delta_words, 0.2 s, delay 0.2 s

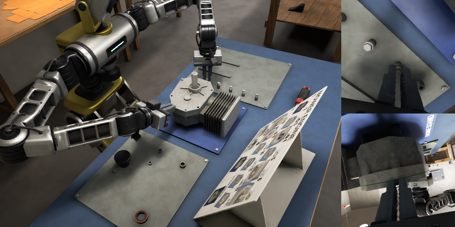R -48 643 713, 60 37 70, -76 0 65, 5. L 103 713 970, 0 100 0, -100 0 5, 9. Base. Camera 1577, -5 68 73, 100 7 0

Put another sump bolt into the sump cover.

R right 1 down 1 away 3 tipaway 0 open 2 L right 1 up 55 near 3 ccw 2 close 8 B500500500
